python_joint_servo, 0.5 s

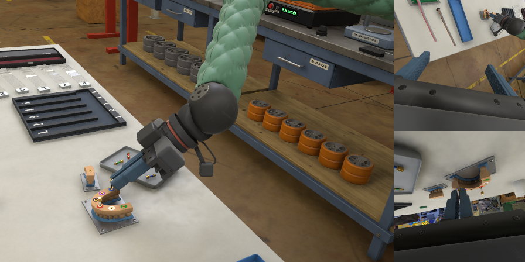R joints 103 60 -123 98 -141 56 -88, 910 -540 846, 66 -37 -66, 49 87 0, 5. L joints 60 33 -42 108 -100 78 25, 799 32 1055, 26 -69 -68, -65 -64 40, 110. Torso joints 579. Camera 1231 -39 1255, -63 -63 -45, -73 67 9
right.servo_j([1.801, 1.050, -2.147, 1.707, -2.466, 0.985, -1.541])
right.gripper.move(0.005)
left.servo_j([1.055, 0.572, -0.726, 1.890, -1.753, 1.363, 0.430])
left.gripper.move(0.110)
torso.move(0.579)

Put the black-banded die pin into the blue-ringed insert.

right.servo_j([1.765, 0.958, -2.110, 1.650, -2.408, 1.251, -1.322])
right.gripper.move(0.000)
left.servo_j([1.055, 0.572, -0.726, 1.891, -1.753, 1.364, 0.431])
